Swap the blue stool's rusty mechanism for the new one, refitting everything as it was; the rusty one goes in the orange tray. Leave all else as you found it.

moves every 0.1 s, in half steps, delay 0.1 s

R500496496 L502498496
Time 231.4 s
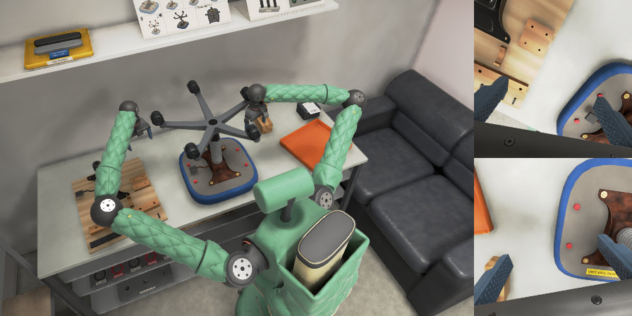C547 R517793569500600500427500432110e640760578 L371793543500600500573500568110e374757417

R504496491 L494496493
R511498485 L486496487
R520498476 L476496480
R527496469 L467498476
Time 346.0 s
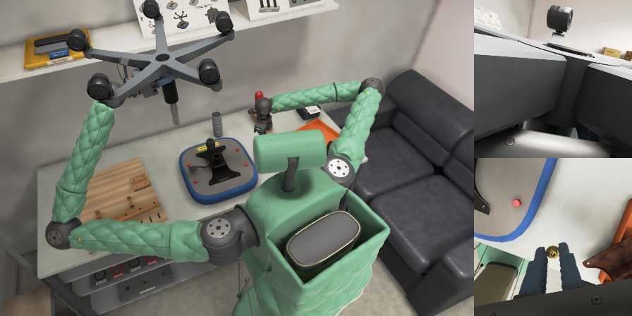C547 R522809566500600500552500586016e650732561 L444654490587493550550500413049e348747390

R367494514500510502500e350490556
R367498514500510502500e355494547
R371498514502512502500e358498537
R371496514502512502500
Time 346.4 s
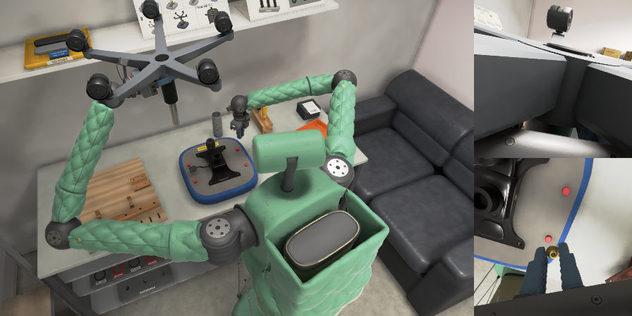C547 R493808569500600499558500581016e621728573 L443654490587493550550500413049e348747390

R371496516502510500500
R373496517500510500500
R373498517500510502500e358512507
R373502517502512502500e359508499
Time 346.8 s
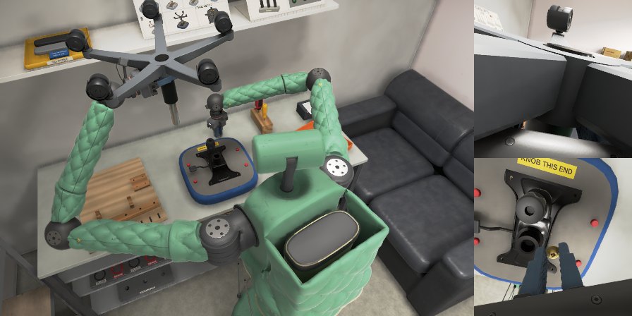C547 R464808572501600499565500576016e592728577 L443654490587493550550500413049e348747390

R375510517502512502500
R387528514502512502500
R420568510502512502500
R463606507502512500500
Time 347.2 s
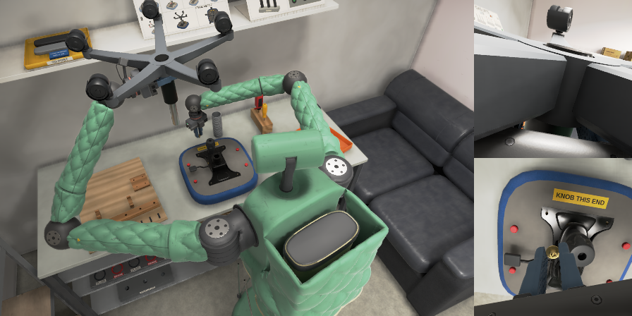C547 R437813575500600500572500570016e565730576 L443654490587493550550500413049e348747390

R493618505502510502500
R504612502502508502500
R506580503e472552495
R504554499e473538493 Le501512512
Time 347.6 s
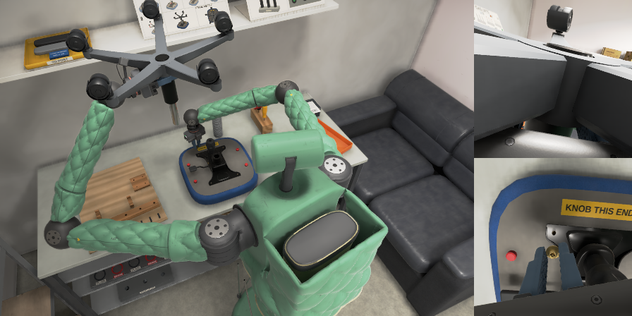C547 R434837576500600500576500565016e557743575 L444654490587493550550500413049e348746390

R502522498
hold
hold
hold
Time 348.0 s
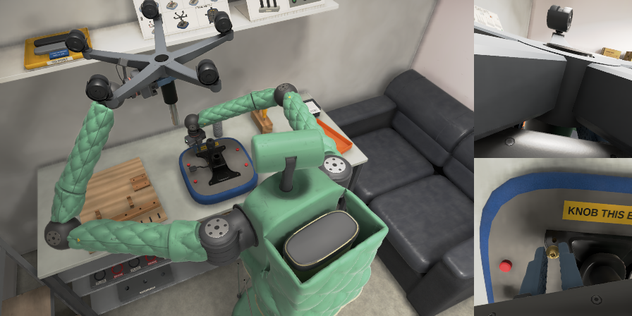C547 R434842576500600500576500565016e556746575 L443654489587493550550500413049e348747390

hold
hold
R506496501
R506494501
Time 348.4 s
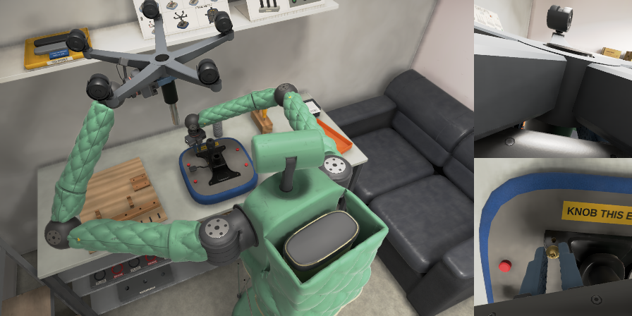C547 R434842577500600500576500565016e556747575 L443654490587493550550500413049e348747391

hold
hold
hold
hold
R504508500
